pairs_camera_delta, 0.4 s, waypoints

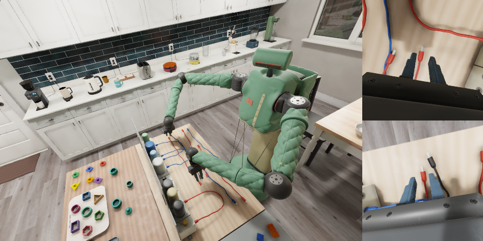R -119 127 1550, -7 56 83, 87 -37 32, 28. L 130 408 1155, 27 90 34, -86 39 -34, 28. Base. Camera 1120, -10 -78 -62

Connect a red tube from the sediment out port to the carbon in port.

R: position x=+6 y=+43 z=+34 rotation rx=+0.4 ry=+1.6 rz=+1.2 | L: position x=+6 y=+42 z=+35 rotation rx=-0.2 ry=-0.8 rz=-1.0 | base forward=+0 left=+0 turn_left=+0.0
